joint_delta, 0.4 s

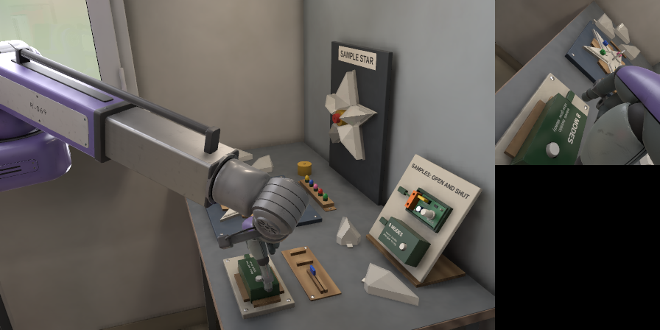R joints 59 75 194 32 -105 -137, 414 -430 67, 8 8 -99, 22 97 10, 65, tips 16 -10 122, 16 104 119, 6 36 86, -8 31 78, -18 32 68. Torso joints 706. Base. Camera 109 -1011 542, 42 82 -38, 88 -47 -6

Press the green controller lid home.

R499503499495500503499t499502500i500499501m500500500r500500500l500500501 B500500500
